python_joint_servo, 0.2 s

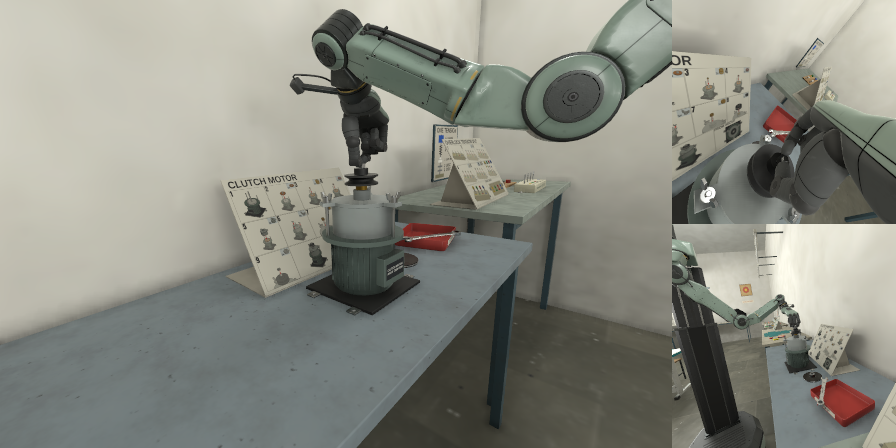R joints -89 37 80 -47 -110 71, 240 614 288, 11 0 -99, 99 -3 11, 5, tips 22 38 128, 25 70 130, 8 54 76, -13 51 68. Torso joints 705. Base. Camera -434 366 337, 88 42 -24, 42 -91 -4
arm.servo_j([-1.549, 0.654, 1.395, -0.813, -1.917, 1.242])
arm.gripper.move(0.005)
arm.move_thumb(0.022, 0.038, 0.128)
arm.move_index(0.025, 0.070, 0.130)
arm.move_middle(0.008, 0.054, 0.076)
arm.move_ring(-0.013, 0.051, 0.068)
torso.move(0.705)
base.move(0.000, 0.000, 0.000)

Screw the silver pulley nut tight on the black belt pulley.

arm.servo_j([-1.519, 0.553, 1.581, -0.706, -1.767, 0.946])
arm.gripper.move(0.007)
arm.move_thumb(0.022, 0.036, 0.128)
arm.move_index(0.026, 0.070, 0.130)
arm.move_middle(0.008, 0.053, 0.076)
